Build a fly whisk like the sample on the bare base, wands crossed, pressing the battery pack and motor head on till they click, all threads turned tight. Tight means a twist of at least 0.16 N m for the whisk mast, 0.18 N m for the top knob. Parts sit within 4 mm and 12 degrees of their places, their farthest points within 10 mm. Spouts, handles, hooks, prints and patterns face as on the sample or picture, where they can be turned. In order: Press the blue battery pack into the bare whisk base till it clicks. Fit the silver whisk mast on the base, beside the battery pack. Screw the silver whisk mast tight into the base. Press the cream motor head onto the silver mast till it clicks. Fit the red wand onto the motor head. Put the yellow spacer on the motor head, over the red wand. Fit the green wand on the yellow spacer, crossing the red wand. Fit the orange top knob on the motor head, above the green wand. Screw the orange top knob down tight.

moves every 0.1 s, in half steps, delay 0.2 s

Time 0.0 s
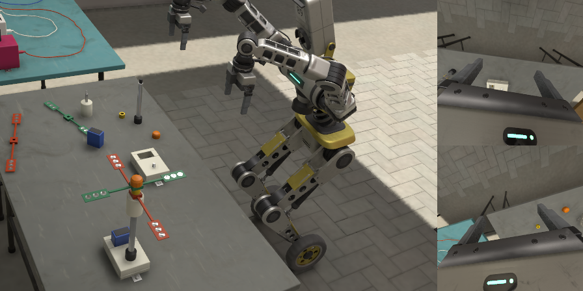C537 R493739726500600500543500410110e543706773 L548737624500600500542500409110e618698621

hold
R500496500 L500496500
R500482500e500484500 L500484500e500484500
R500466500e500466500 L500466500e500466500
R500452500e501456498 L500452500e499456502
R500448500e501456496 L500448500e498456503
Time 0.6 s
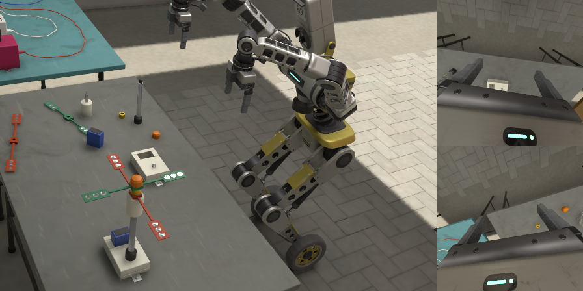C537 R493737726500600500543500410110e543705773 L548735624500600500542500409110e618697621

R500452500e501456496 L500452500e499458502
R500460500e500458500 L500458500e500458500
R500460500e500458500 L500460500e500458500
R500458500e500458500 L500460500e500458500
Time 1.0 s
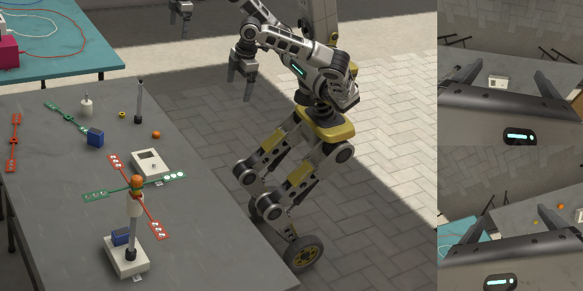C537 R493726726500600500543500410110e543695772 L548724624500600500542500409110e618688622

R500460500e500458500 L500460500e500458500
R500468500e499460504 L500468500e502460497
R500482500e497472508 L500482500e502472494
Le501488496
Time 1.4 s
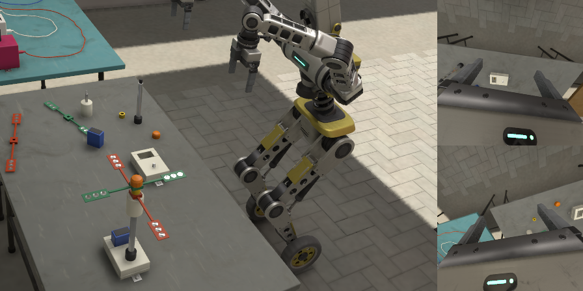C537 R493718726500600500543500410110e544686772 L548715624500600500542500409110e618679622

hold
hold
hold
hold
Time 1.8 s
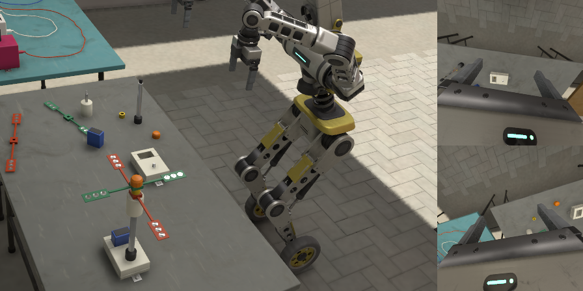C537 R493716726500600500543500410110e543683773 L548714624500600500543500409110e618675621

R500500500 B504500502
B512500508
B523500515
B535501522
B545501528
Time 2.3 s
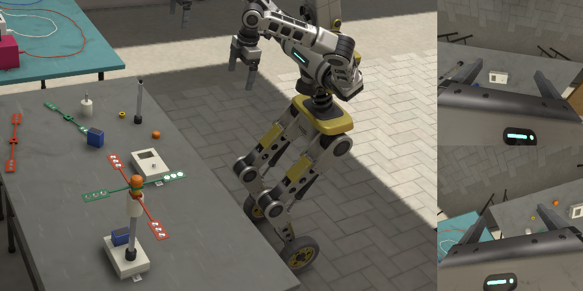C537 R490716723500600500544500410110e541683772 L547714622500600500544500410110e617675620

R498502496 B553502534
L500502497 B559502538
R500500497 B564502541
B567502543
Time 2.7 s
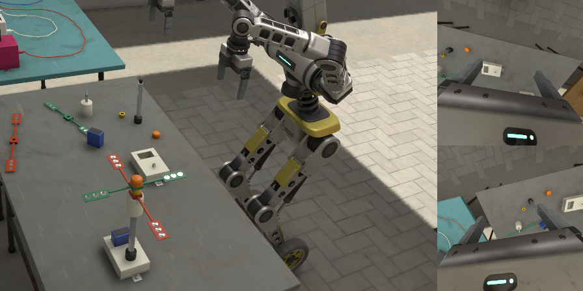C537 R473716701500600500552500414110e521683756 L538714605500600500552500414110e609675611

B568503544
B567503543
B564503541
B559502538
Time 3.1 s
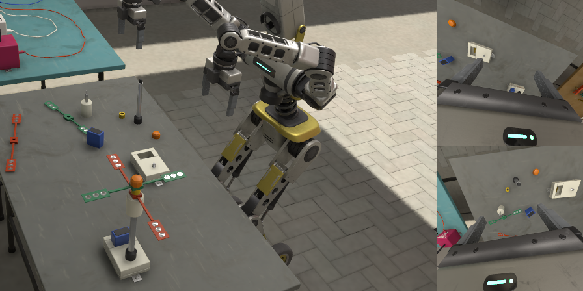C537 R451716666500600500562500422110e493683727 L528714579500600500562500422110e599675594

B553502534
B545501529
B535501523
L500498503 B525501517
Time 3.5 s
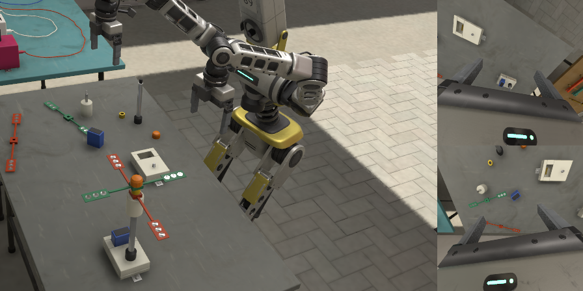C537 R436717631500600500571500430110e467683693 L522714554500600500571500430110e589675576

R501498506 B514500509
R500498503 L500498503
hold
hold
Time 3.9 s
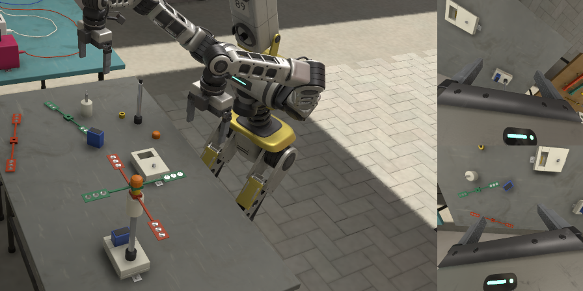C537 R432717621500600500573500432110e461683684 L521714547500600500573500432110e588675571

hold
hold
hold
hold
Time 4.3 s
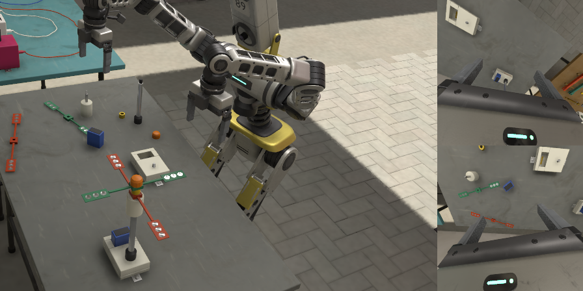C537 R432716622500600500573500432110e461683684 L521714548500600500573500432110e587675571

R500504500500502500460 L503504500
R500512500500508500460 L508510499
R502530501500518500460 L521526498e529514479
R502550504500528500483 L536542498e548522470
R502574504500542500500 L552564495e568526470
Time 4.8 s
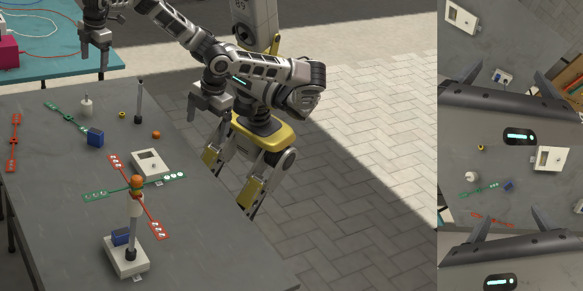C537 R432718622500600500570500429062e460684686 L522716548500600500573500432110e590676569

R501592506500556500500 L567580496e580538466
R503604507500562500500e474536526 L575590494e587552464
R504610505500566500500e468550524 L578594494e586564465
R504612505500568500500e469550520 L576592493e581568472
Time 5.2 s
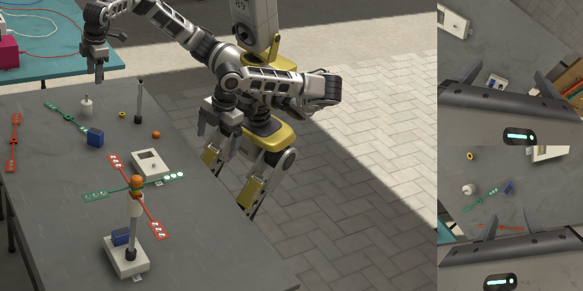C537 R433732623500600500548500412054e458687690 L532728547500600500573500432110e602682564

R504610505500566500500e475544514 L572586495e573564481
R504608505500562500500e477548511 L560572496e559560486
R503604507500558500500 L544554497e543550491
R501590506498546499500 L526532499
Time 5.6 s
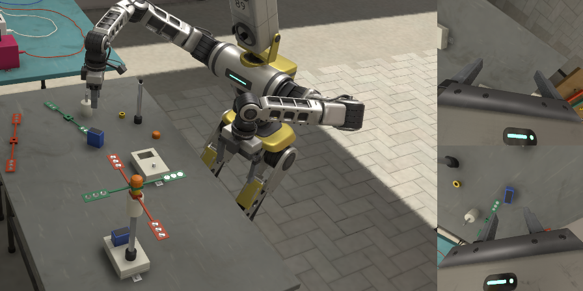C537 R433756624500600500502500400054e452697693 L548747546500600500573500432110e620695558

R502572504498532499500e489532502 L513514499
R500550503500518500500e490532503 L506506499
R500530500500508500500e493526500
R500514500
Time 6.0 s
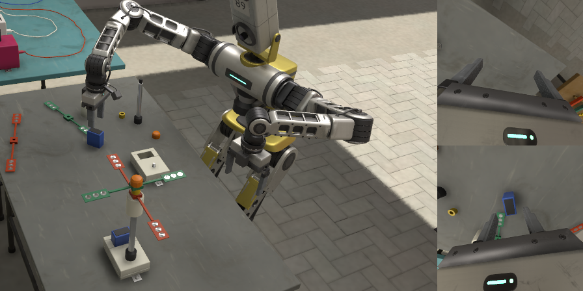C537 R434775625500600500468500405054e448705694 L555755545500600500573500432110e626702557

R500504500
hold
hold
hold
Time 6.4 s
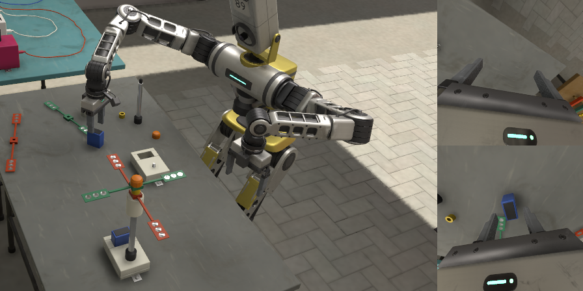C537 R434779625500600500465500407054e447708694 L555755545500600500573500432110e626703557

R500508500
R500516500
R500530500
R500538500
R500538500
R500532500
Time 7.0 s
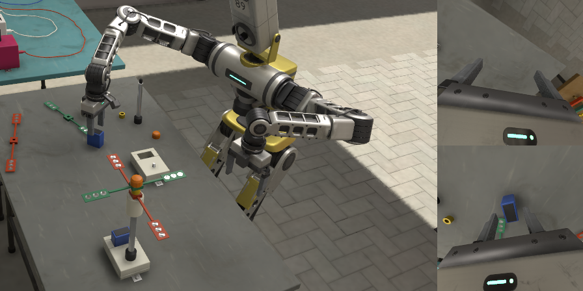C537 R434783625501600500465500406054e447710694 L555755545500600500573500432110e626703557

R500520500499500502500
R500510500499500502460
R500504500500500500460
R500502500500500500460
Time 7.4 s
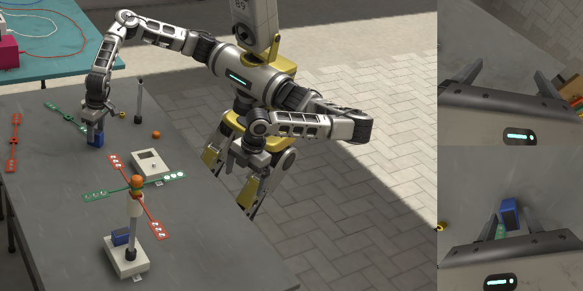C537 R434790625500600500465500406054e447712693 L555755545500600500573500432110e626703557

R500500500500500500470
hold
R500496500
R500490500
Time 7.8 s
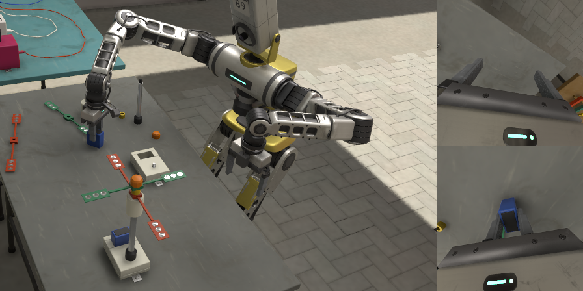C537 R434790625500600500465500406030e446713693 L555755545500600500573500432110e626703557

R504476498500498500500
R508464496500496500500
R524454490500486500500
R544452482500476500500
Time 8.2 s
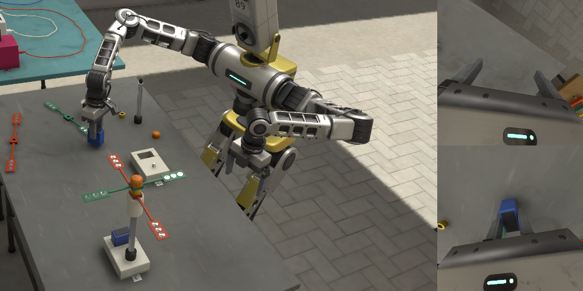C537 R434787625500600500465500406030e447712693 L555755545500600500573500432110e626703557

R569456473500462500500e509470480
R586466465500452500500
R599476460500444500500
R603482458501440498500
